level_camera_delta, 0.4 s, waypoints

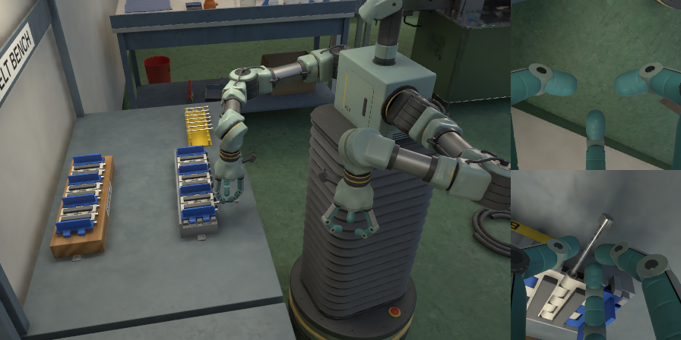R -94 877 1085, -8 100 -2, 18 -1 -98, 16, tips 0 -25 147, 7 4 146, -14 6 148. L 220 751 802, 0 100 0, 26 0 96, 36, tips 0 26 132, 23 -13 132, -22 -13 132. Base. Camera 942, -1 58 81, 100 1 0

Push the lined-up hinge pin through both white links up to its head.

R555503521495498527495t500500500i500500500m506498498 L501499501500500500499t500501500i500500500m500500500 B500500500
